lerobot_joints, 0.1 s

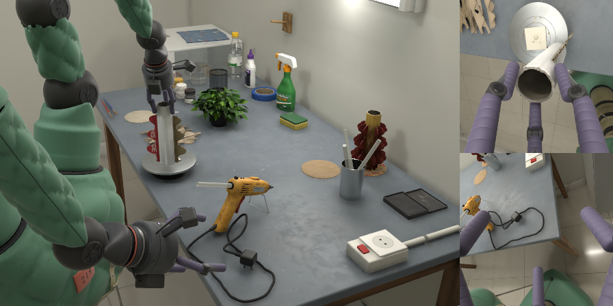R joints 10 3 43 119 104 39 6, 436 -39 1000, 45 75 -48, 86 -51 1, 102. L joints 76 -27 29 130 127 -17 46, 69 536 1002, -8 34 -94, 96 -24 -17, 46. Torso joints 257. Camera 736 -713 1574, -31 83 -46, 94 35 0
{"right_j1.pos": 10.5, "right_j2.pos": 2.9, "right_j3.pos": 42.8, "right_j4.pos": 118.9, "right_j5.pos": 103.7, "right_j6.pos": 38.9, "right_j7.pos": 6.1, "right_grip.pos": 100, "left_j1.pos": 76.2, "left_j2.pos": -27.5, "left_j3.pos": 28.7, "left_j4.pos": 130.1, "left_j5.pos": 127.4, "left_j6.pos": -16.8, "left_j7.pos": 45.7, "left_grip.pos": 45, "t1.pos": 257.4}

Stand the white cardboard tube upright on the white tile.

{"right_j1.pos": 10.4, "right_j2.pos": 2.9, "right_j3.pos": 42.8, "right_j4.pos": 118.9, "right_j5.pos": 103.7, "right_j6.pos": 38.9, "right_j7.pos": 6.1, "right_grip.pos": 100, "left_j1.pos": 82.8, "left_j2.pos": -17.8, "left_j3.pos": 20.3, "left_j4.pos": 128.1, "left_j5.pos": 135.0, "left_j6.pos": -13.5, "left_j7.pos": 33.2, "left_grip.pos": 41, "t1.pos": 257.5}
